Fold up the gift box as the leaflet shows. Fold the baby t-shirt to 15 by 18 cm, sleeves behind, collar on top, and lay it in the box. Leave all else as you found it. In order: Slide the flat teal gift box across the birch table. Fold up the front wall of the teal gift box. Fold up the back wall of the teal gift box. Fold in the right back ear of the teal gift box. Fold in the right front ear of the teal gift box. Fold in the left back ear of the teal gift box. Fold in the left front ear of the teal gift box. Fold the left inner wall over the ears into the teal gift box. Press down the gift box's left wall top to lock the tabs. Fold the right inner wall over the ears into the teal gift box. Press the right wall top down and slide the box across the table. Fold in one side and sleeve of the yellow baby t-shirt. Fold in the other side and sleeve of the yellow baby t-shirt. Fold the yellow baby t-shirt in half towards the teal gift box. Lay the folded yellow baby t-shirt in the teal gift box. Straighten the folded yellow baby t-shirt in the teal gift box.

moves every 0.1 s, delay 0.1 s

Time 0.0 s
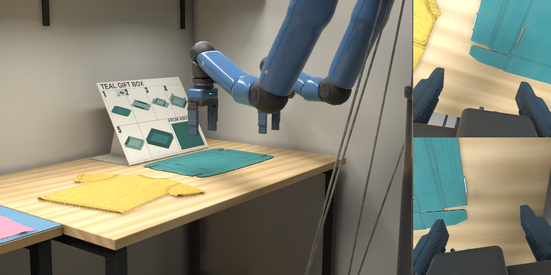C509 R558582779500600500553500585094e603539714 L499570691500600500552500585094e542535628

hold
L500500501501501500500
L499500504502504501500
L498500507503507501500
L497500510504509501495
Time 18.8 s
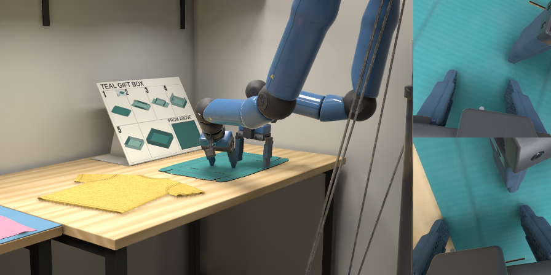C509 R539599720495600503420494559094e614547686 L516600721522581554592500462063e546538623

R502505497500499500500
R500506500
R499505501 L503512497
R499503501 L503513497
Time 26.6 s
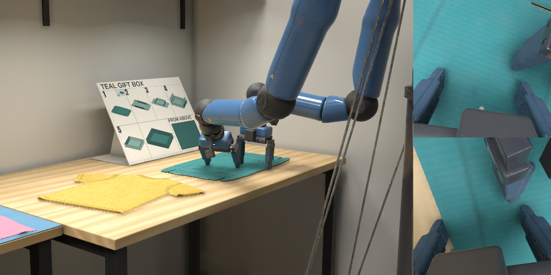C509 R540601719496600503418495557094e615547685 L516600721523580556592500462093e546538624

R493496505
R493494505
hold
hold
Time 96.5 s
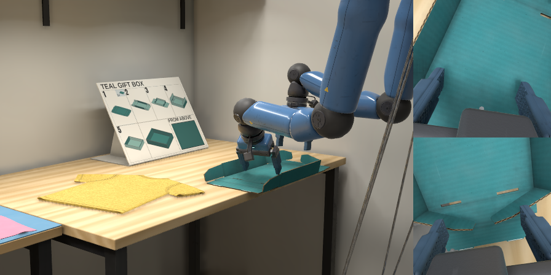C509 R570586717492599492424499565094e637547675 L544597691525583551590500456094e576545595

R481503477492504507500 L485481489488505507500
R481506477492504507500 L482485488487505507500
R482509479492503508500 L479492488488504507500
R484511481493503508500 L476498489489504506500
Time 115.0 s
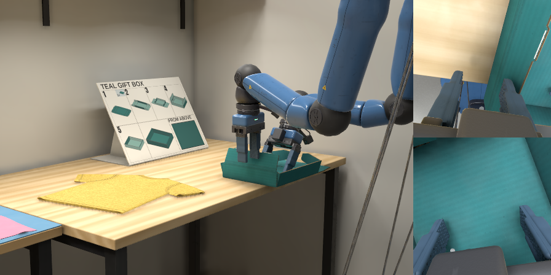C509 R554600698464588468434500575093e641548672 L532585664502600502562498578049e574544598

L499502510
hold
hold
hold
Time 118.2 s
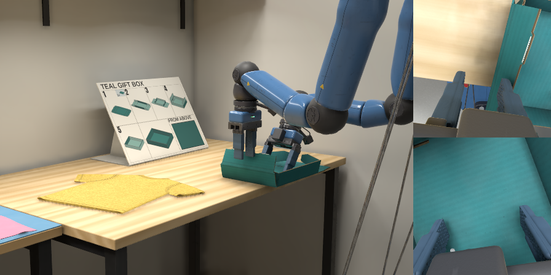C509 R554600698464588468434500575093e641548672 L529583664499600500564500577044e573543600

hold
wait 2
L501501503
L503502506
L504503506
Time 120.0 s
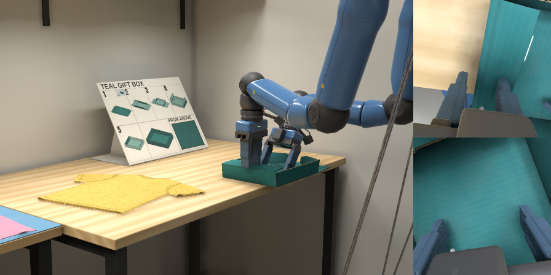C509 R554600698464588468434500575093e641548672 L534591670499600501564500577038e574543602

L500506501499500500497
L501509502
L500510502500500500492
L500510501500500500488
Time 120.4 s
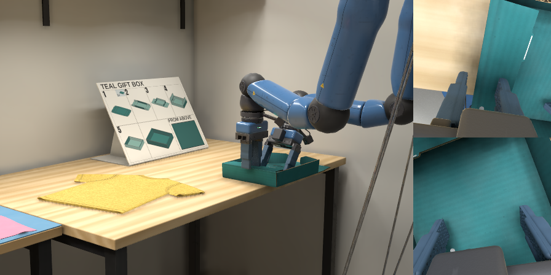C509 R554600698464588468434500575093e641548672 L535592671499600500564500577037e574543602

L499510500
L499512500499500500493
L499513500
L499512500
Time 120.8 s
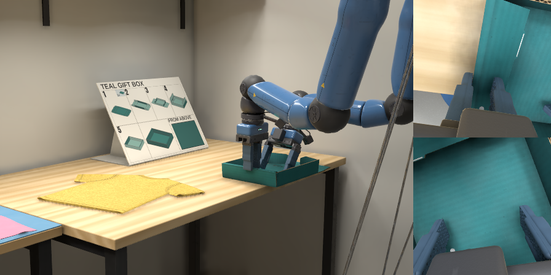C509 R554600698464588468434500575093e640548672 L535593671499600501564499577024e575543602

L499508500
hold
hold
hold
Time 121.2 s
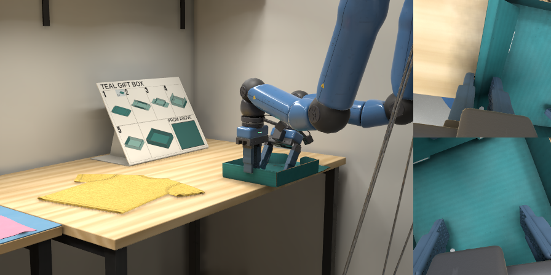C509 R554600698464588468434500575093e641548672 L535595671499600501564500577021e575543602

L499507499499500500490
L498508498
L498508498
L498508498
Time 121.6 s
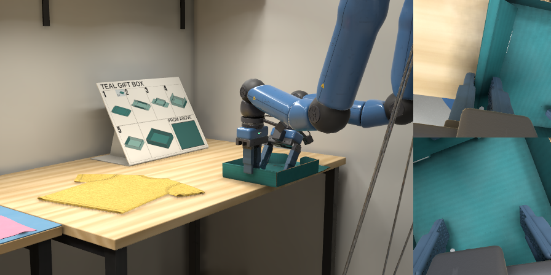C509 R554600698464588468434500575093e641548672 L535596671500600501564499577021e575543602

L499507499499501500491
L498507498499501500492
L498507498499500500492
hold
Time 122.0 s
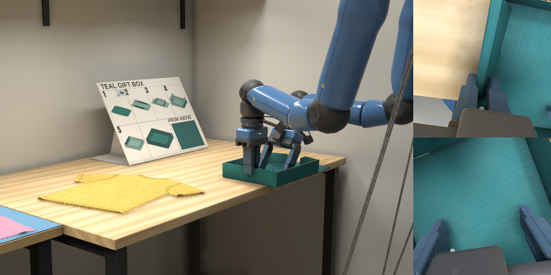C509 R554600698464588468434500575093e641548672 L535596671500600502564499577016e575543602

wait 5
L498505499499501500500
L498502500500501499500
L498500500501501498500
L498498500502501498500
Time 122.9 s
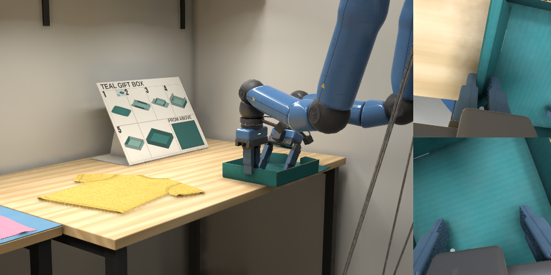C509 R554600698464588468434500575093e641548672 L535596671501600503564498577015e575543601

hold
L498497500
hold
hold
L498498501497500502510
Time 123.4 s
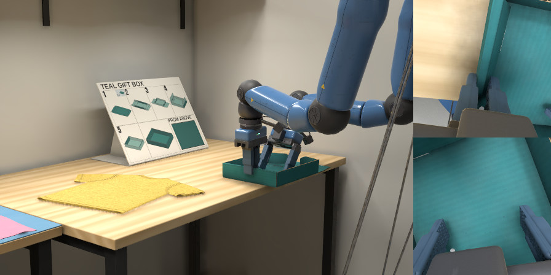C509 R554600698464588468434500575093e641548671 L535596671503600505564495577015e575543600

L499499502495500503507
L499500502
L500502502498501501510
L500505502
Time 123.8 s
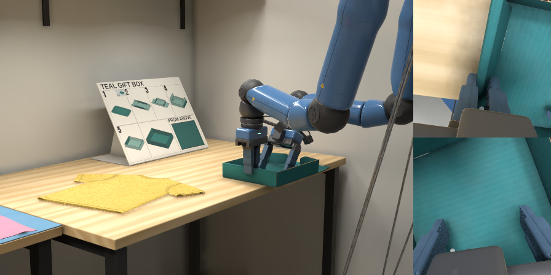C509 R554600698464588468434500575093e641548672 L535596671500600501563499577021e574543602

L500508501499500501505
L499509501
L499509501
L499508501
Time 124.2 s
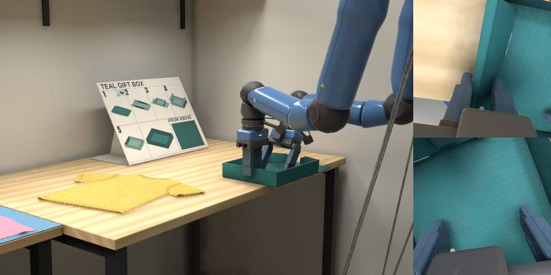C509 R554600698464588468434500575093e641548672 L535598672499600500564500577028e575543602

L500508501
hold
L499508500
hold
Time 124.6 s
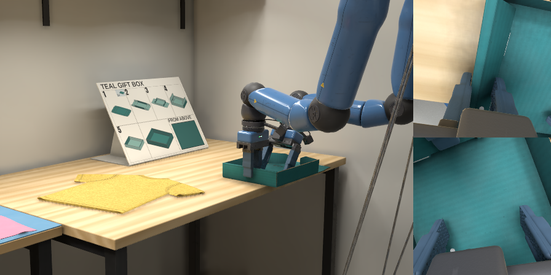C509 R554600698464588468434500575093e640548672 L535598672499600500563501577028e575543603

hold
L499506499500501499496
L498504499500501499492
L498503499
L498503498500500500487
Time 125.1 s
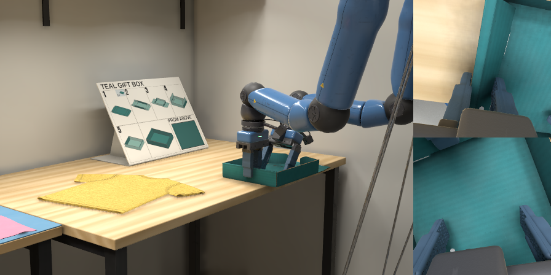C509 R554600698464588468434500575093e641548672 L535598672499600500564500577028e575543602

L497502498
L497502498499500500486
L497502498
L497502497
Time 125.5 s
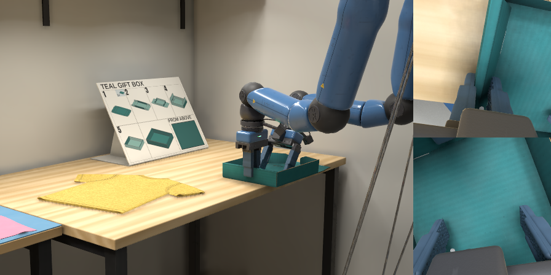C509 R554600698464588468434500575093e641548672 L535598671500600501564499577019e575543602

hold
hold
hold
hold
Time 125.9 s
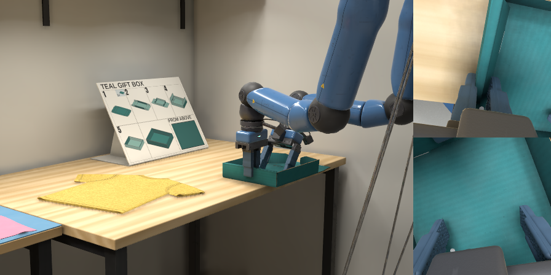C509 R554600698464588468434500575093e641548672 L535598671500600502564498577017e575543602

L497502498
hold
hold
L498502498498500501510
L498502499498500501509
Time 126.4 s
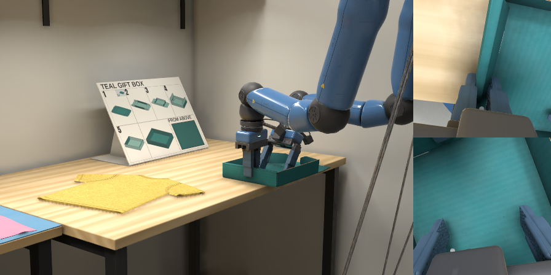C509 R554600698464588468434500575093e641548672 L535598671500600502564498577017e575543601

L499503500
L499505500498500501514
L499506500
L499506501498500501507
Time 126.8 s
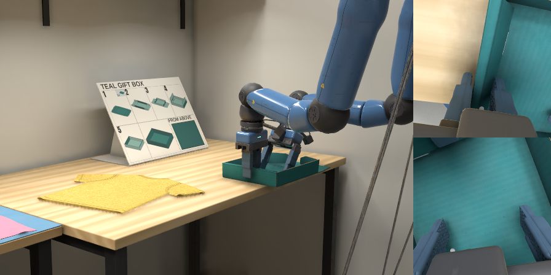C509 R554600698464588468434500575093e641548672 L535599671500600502564499577027e575543602

L500506501
L500506501
L500505501
L499504501
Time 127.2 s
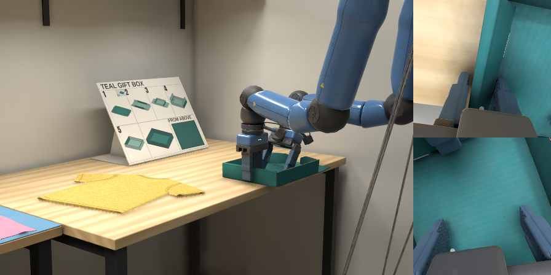C509 R554600698464588468434500575093e641548672 L535601672500600500564500577034e575543602

L499503501
hold
hold
L498501500500500500496
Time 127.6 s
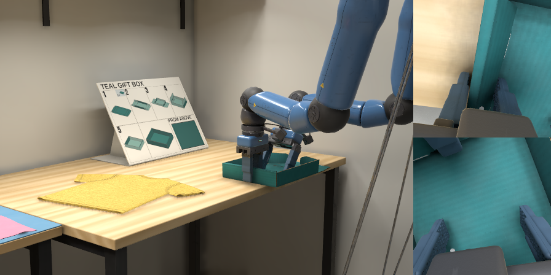C509 R554600698464588468434500575093e641548672 L535601672500600500564500577034e575543602

L497501499500500500490
L497501499
L497500499500500500490
L497500498
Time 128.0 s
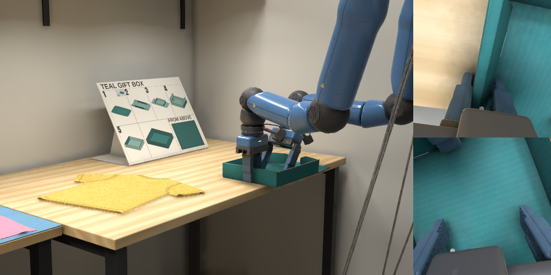C509 R554600698464588468434500575093e641548672 L535602672500600501564499577025e575543602

L497500498499501501490
L497501498498501501490
L497501499498500501491
L498501499498500502492
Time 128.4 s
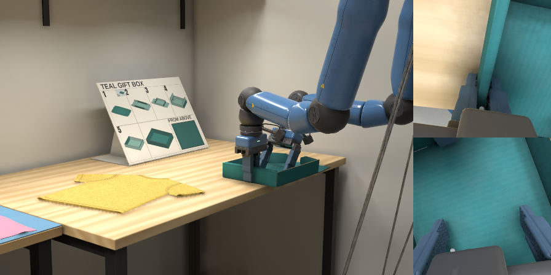C509 R554600698464588468434500575093e641548672 L534601671501600502564498577015e575543601

L498501500498500501493
L499501501499500501500
hold
hold
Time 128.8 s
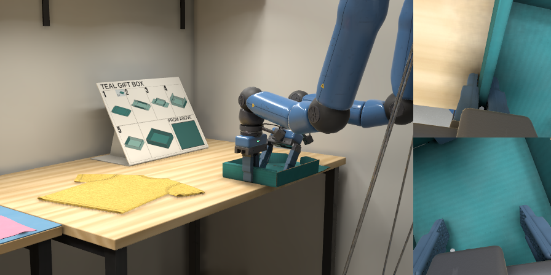C509 R554600698464588468434500575093e641548672 L534601670500600500563500577013e575543602

L499502501497501502500
L499502500495501504500
L499503500494500505500
L499503500494500505500
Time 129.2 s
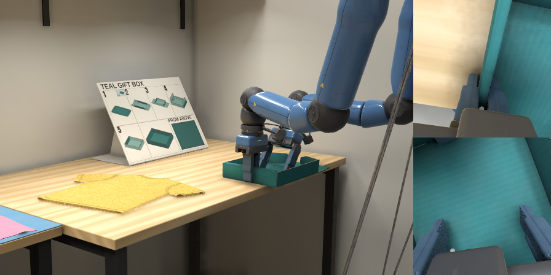C509 R554600698464588468434500575093e641548672 L534601670496600496564505577014e575543603

L499504500494500505500
L499504501494501505500
L499505501493501506500
L499505501493500506500
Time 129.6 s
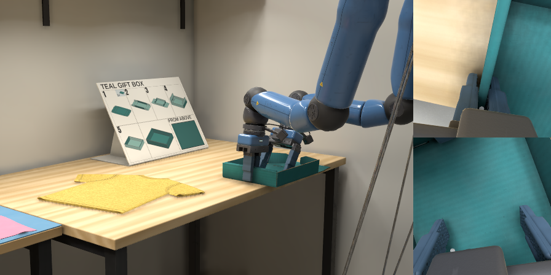C509 R554600698464588468434500575093e641548672 L534601670491599490563513576015e575542605

hold
hold
hold
L500503502499501501510
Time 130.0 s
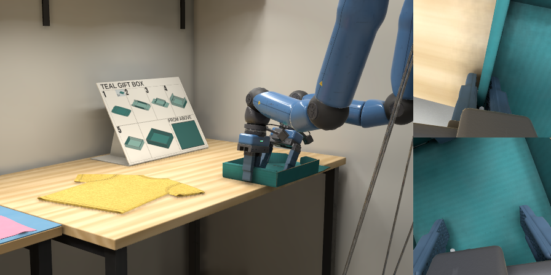C509 R554600698464588468434500575093e641548672 L533601670489599487563517576016e575542606

L500500502501501499514
L501500503503500497500
L501499503505500496500
L500497502506500495500
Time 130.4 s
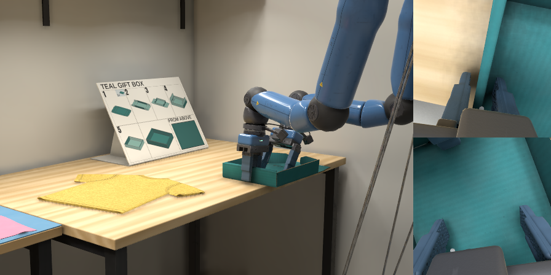C509 R554600698464588468434500575093e641548672 L534601670493599493563510577030e575542605

L500497501506500494500
L500498501504500496500
L499500501
hold
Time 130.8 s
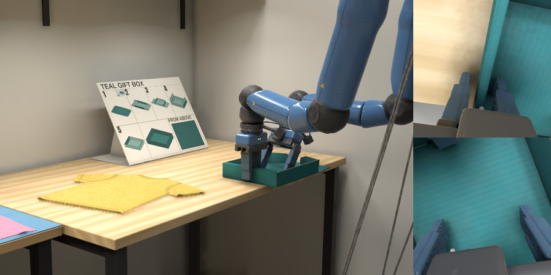C509 R554600698464588468434500575093e641548672 L534600671499600500564500577030e575543602

hold
L499493501
L499485501
L500481501
L500481500
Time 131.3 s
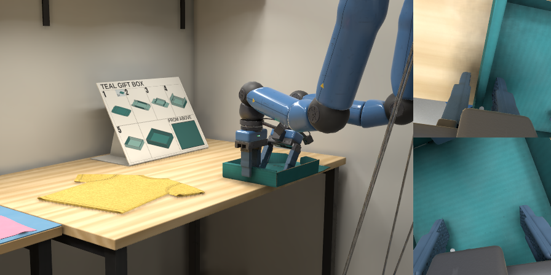C509 R554600698464588468434500575093e641548672 L534596671499600500564500577030e574543602

L498484499
L496489498
L495494496
L494498495
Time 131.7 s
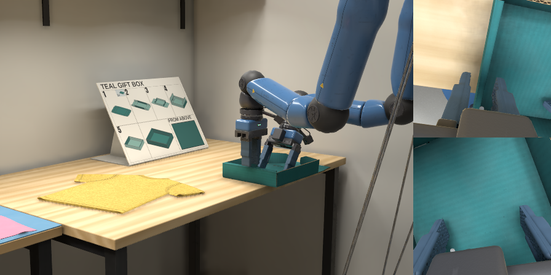C509 R554600698464588468434500575093e641548672 L534589670499600500564500577030e574543602

L494502495
L496506497
L498508499
L499507500
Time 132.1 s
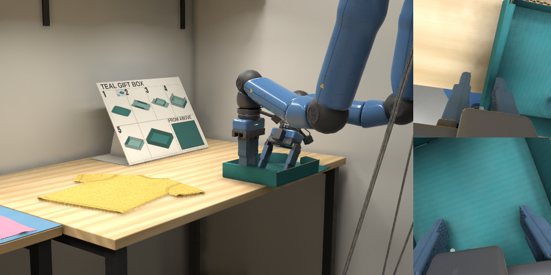C509 R554600698464588468434500575093e641548672 L532589668499600500564500577030e574543601

L499506501
L499506501
L499507501
L499508501500500500500
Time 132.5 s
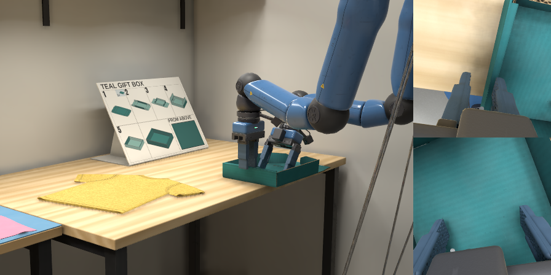C509 R554600698464588468434500575093e641548672 L532591668499600500564500577030e574543601

hold
L498508500
hold
hold
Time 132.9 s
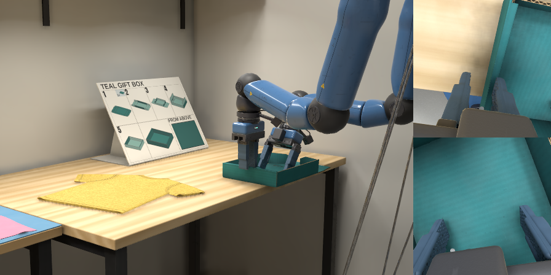C509 R554600698464588468434500575093e640548672 L532591668500600501564499577030e574543601

hold
L498499500
L499491500
L499484501500502501500
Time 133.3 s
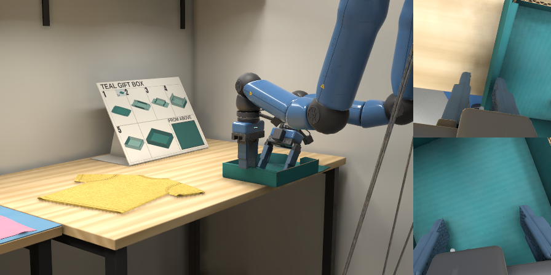C509 R554600698464588468434500575093e641548672 L532590667500600500564500577030e574543601

L499482502502505501508
L499486502504510501500
L499491502505514501514
R501510498 L499494502506516501500
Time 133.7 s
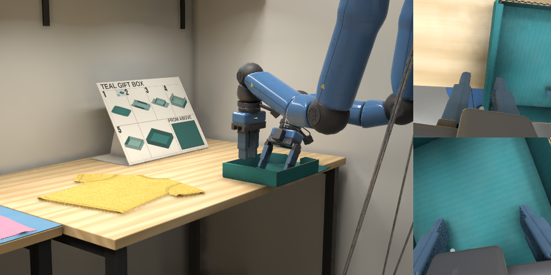C509 R554600698464588468434500575093e641548672 L532584668499600505572498569033e574543600

R500510497 L499495503506517501510
R499510495 L499495503506517501500
R497510494 L499496502506516501506
R496510492 L499496502506516501500
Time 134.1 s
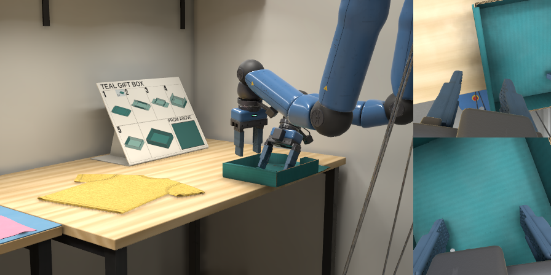C509 R554600697464588469434500575093e641548672 L532581669499599515588494548056e575544597

R495510491 L498496502506516501506
R494510491 L498497502506516501500
R495510491 L499498501506517501507
R495510491 L498498502507517501500
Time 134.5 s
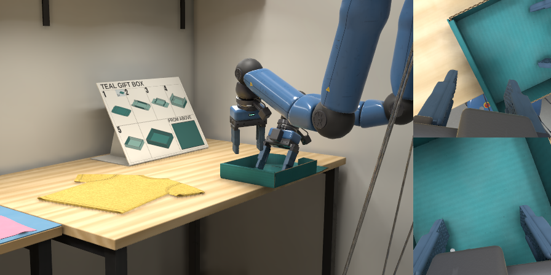C509 R552600695465588469433500575093e640548672 L532579669502597524597492524068e576545595

R495510491 L498497502507516501506
R495510492 L499498501506516501500
R495510492 L499499501506516501506
R495510491 L499499502506516501500
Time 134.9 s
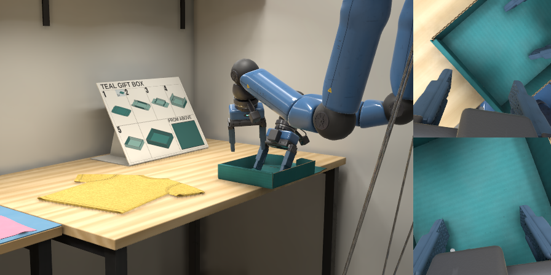C509 R550600693465588469433500575093e640548672 L532578670508594532600493497081e576545592

R495510491 L498499502506517501506
R495510492 L498499501506517501500
R495510492 L499500501506516501505
R495510492 L499500501506514501500
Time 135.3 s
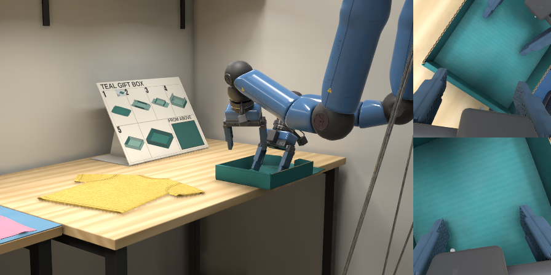C509 R548600690465588468433500575093e639548672 L532577670515591538596496471092e575545592

R495510493 L498500501505512501500
R496510494 L498500500504509501500
R497510495 L499500501503507500500
L499501501501504500500
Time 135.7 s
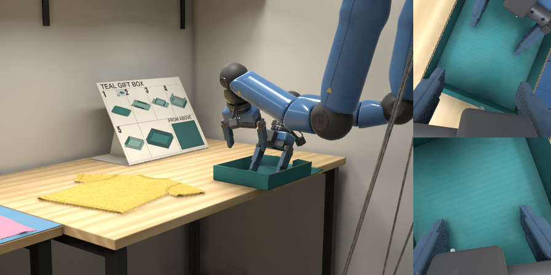C509 R547600689465588469433500575093e638548672 L532577670520589542589500455092e574545591

hold
hold
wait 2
L498501499
L497501499
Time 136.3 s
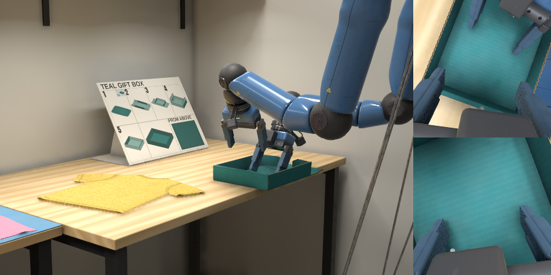C509 R547600689465588469433500575093e638548672 L532577670521588542588501453092e574545592

hold
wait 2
R499506498
R499500500
R500491502500502499500 L499500500
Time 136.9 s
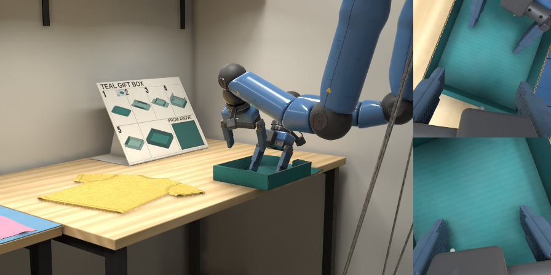C509 R547600689465588469433500575093e638548672 L532577670521588542588501453092e574545592

R501481504499503499497
R505473505498506498500
R508470505497509497494
R510475505496510496500
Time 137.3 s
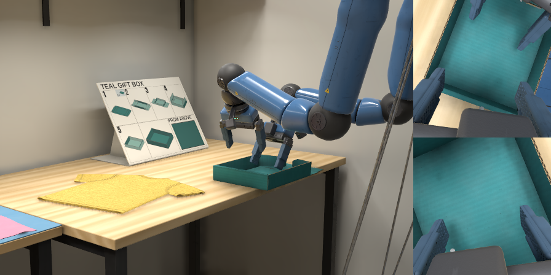C509 R547593690465588469438503578094e639548672 L531577670521588542588500453092e574545591

R510482505495510495496
R511488506496511495500
R512491507496512495496
R514493508496511495500 L502502502
